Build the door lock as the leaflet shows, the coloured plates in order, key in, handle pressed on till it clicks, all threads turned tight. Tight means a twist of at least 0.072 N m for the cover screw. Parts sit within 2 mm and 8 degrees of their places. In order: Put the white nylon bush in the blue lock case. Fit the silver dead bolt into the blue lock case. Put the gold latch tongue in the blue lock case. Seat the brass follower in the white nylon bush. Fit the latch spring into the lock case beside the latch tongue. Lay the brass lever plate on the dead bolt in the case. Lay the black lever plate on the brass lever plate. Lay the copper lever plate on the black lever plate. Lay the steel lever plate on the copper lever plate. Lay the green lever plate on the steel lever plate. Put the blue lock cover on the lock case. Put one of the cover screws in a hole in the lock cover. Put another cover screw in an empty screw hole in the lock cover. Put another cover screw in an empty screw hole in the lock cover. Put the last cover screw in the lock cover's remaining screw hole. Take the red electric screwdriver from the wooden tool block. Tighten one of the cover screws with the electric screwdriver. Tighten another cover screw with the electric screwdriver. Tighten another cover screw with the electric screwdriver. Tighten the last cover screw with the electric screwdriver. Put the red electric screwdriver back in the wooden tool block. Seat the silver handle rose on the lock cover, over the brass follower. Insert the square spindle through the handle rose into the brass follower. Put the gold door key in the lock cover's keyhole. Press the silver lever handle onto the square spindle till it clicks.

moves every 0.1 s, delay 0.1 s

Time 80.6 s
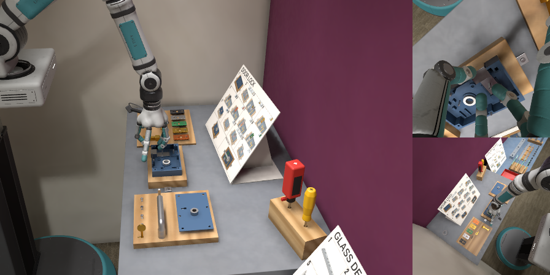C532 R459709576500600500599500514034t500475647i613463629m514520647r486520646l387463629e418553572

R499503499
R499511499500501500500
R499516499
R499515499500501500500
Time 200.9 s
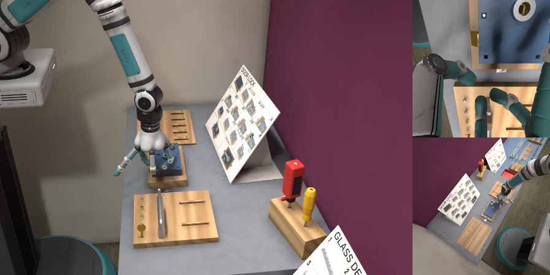C532 R462708536500600500567500426026t500476633i613464629m512515633r489515633l387463629e418554548

R495501484500515500500t500505500
R494502484500516500500t500501499i499500501m498498499r502498499l501500501
R494502484500516500500t500501500m499500500r501500500l500500501
R494502484500516500500t500501500
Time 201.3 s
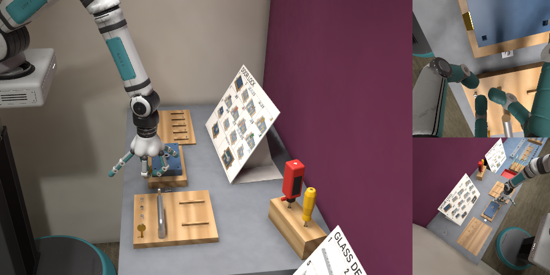C532 R460709530500600500548500412020t500482633i613464629m510514633r489514633l387463629e417555544

R494503483500516500500
R494504483500516500500
R494505482500515500500i500500499m501500500l499500499
R493508483499515500500
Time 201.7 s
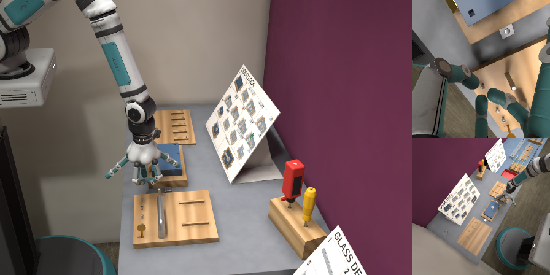C532 R458710523500600500525500403019t500482632i612464630m510514633r490514633l388464630e416556539

R493512483499515500500
R495515488500512500500
R497517493500507500500l498499498
R499512497
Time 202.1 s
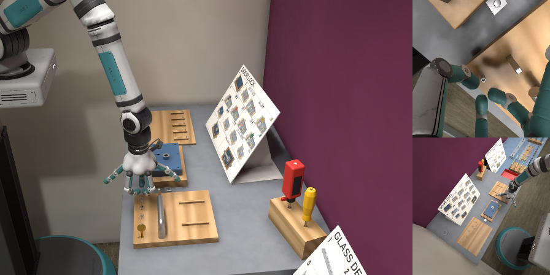C532 R455715516500600500505500400019t500482632i612464629m510514633r490514633l389464631e417560534

R499504499
hold
hold
hold
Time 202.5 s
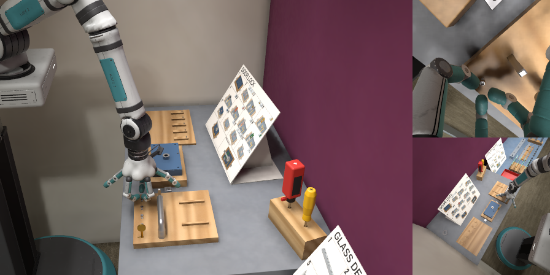C532 R455719515500600500503500400019t500482632i612464629m510514633r490514633l387463629e418562533

hold
R499499501
hold
R499499501
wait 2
R499505499
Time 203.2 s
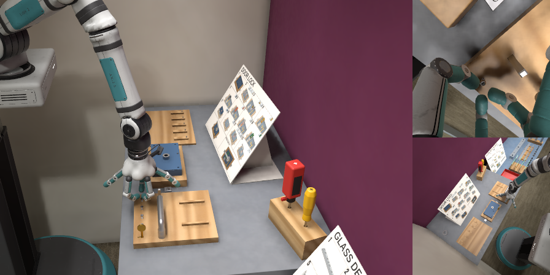C532 R455718516500600500503500400019t500482632i612464629m510514633r490514633l387463629e418562533

R499511498
R499512499
R499509500
hold
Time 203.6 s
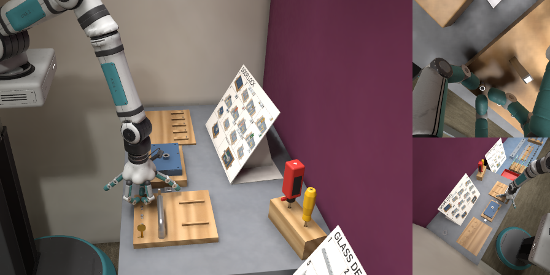C532 R455722515500600500503500400019t500482632i612464629m510514633r490514633l387463629e420565532

R499501500
hold
hold
Rt500503500m498497500r502497500
Rt500505500m497496500r503495500
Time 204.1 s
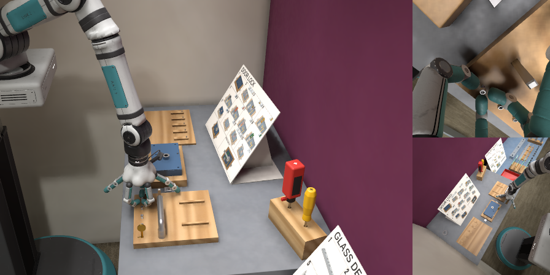C532 R455724515500600500503500400019t500483632i612464629m510514633r490514633l387463629e421566532

Rt500505500m497496500
Rt500505500m497496500r503495499
Rt500505500m497496500r503495500
Rt500503500m498498500r503496500
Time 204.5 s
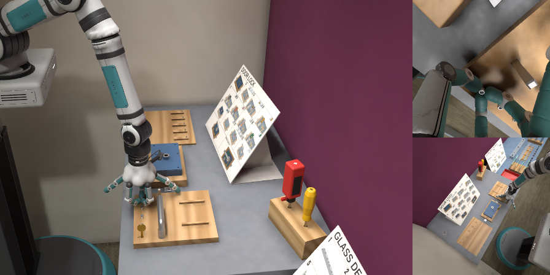C532 R455724515500600500503500400007t500489633i612464629m507510633r493509633l387463629e421566532

R499499500t500501499m499499499r501499499
Rt500503497i500500501m498497497r501499497l502501502
Ri498501503l504502504
Ri496501504l505502505
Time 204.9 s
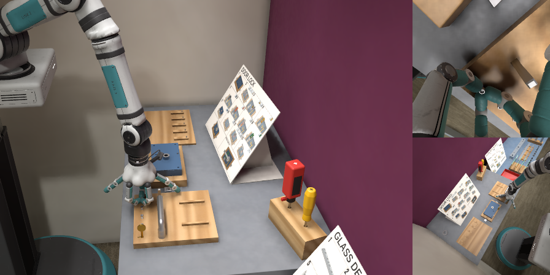C532 R455723515500600500503500400005t500489633i613463629m507509633r494508633l388463630e421566532

Ri494502505r501499499l505502504
Ri494502505l504501503
Ri494502505l503501502
Ri494502505l505501504
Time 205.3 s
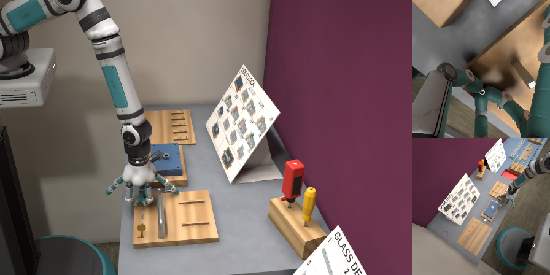C532 R455723515500600500503500400005t500489633i607466634m507509633r494508632l394466635e421566532

Ri494502504l506502504
Ri496501503
Ri496501503l502501501
Ri495501503m498497497l503501502
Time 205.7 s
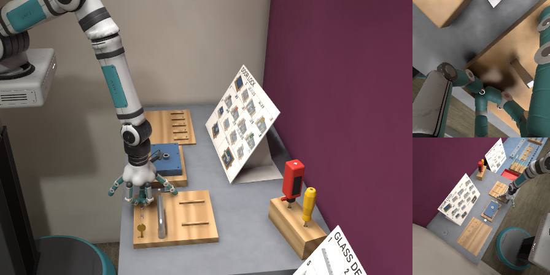C532 R455723515500600500503500400005t500489633i604466637m507509633r494508632l400468639e420566532

Ri496501502
Ri496501502r501498499l503501502
Ri494502504l503501501
R499498500m498496498l503501501
